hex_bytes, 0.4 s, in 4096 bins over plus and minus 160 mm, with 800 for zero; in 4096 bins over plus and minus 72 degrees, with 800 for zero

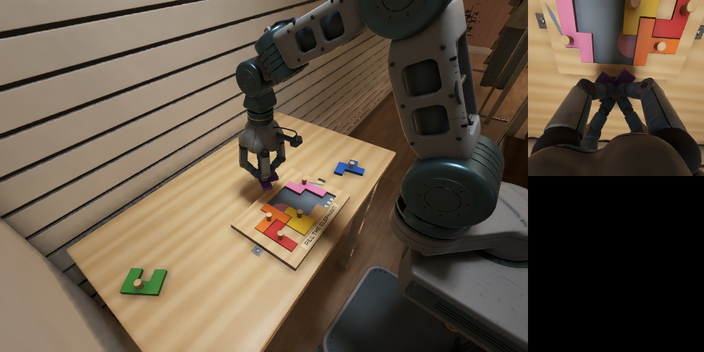R -18 453 526, 0 100 1, -99 0 -17, 9, tips 0 -13 157, 14 0 157, 0 15 157, -14 0 156. Camera 1302, -2 67 75, 100 3 0

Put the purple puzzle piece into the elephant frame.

B2951388F80E7FF50BFFF800800800800800800800800800800800800
